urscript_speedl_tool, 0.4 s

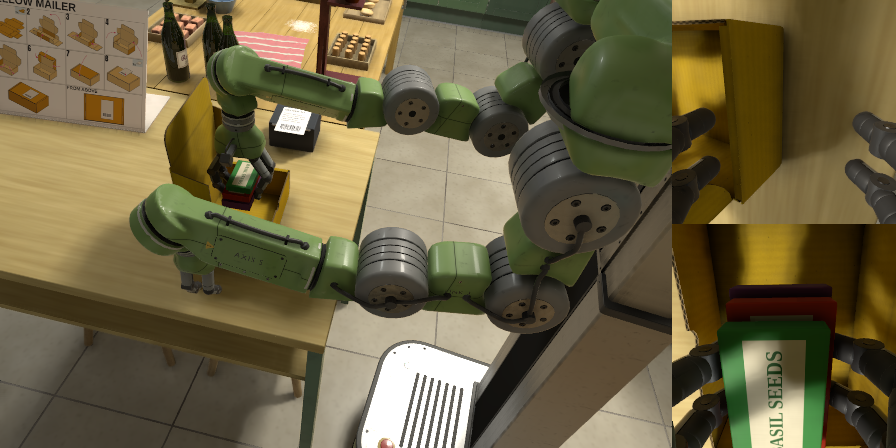R -136 649 759, 0 100 0, -99 0 13, 52, tips 19 -35 146, 18 33 146, -18 33 146, -18 -35 147. L -165 674 578, 7 87 49, -12 50 -86, 90, tips 18 53 147, 18 -53 147, -18 -53 147, -18 53 147. Base. Camera 1538, 6 70 71, 100 -9 0

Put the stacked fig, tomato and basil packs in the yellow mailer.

speedl(in_tool([0.000, 0.002, 0.088, 0.00, 0.00, 0.00]), a=5) # right
rq_move(180) # right
set_thumb([0.000, 0.000, 0.000]) # right
set_index([0.000, 0.000, 0.000]) # right
set_middle([0.000, 0.000, 0.000]) # right
set_ring([0.000, 0.000, 0.000]) # right
speedl(in_tool([0.000, 0.000, 0.000, 0.00, 0.00, 0.00]), a=5) # left
rq_move(73) # left
set_thumb([0.000, 0.000, 0.000]) # left
set_index([0.000, 0.000, 0.000]) # left
set_middle([0.000, 0.000, 0.000]) # left
set_ring([0.000, 0.000, 0.000]) # left
set_base([0.000, 0.000, 0.000])
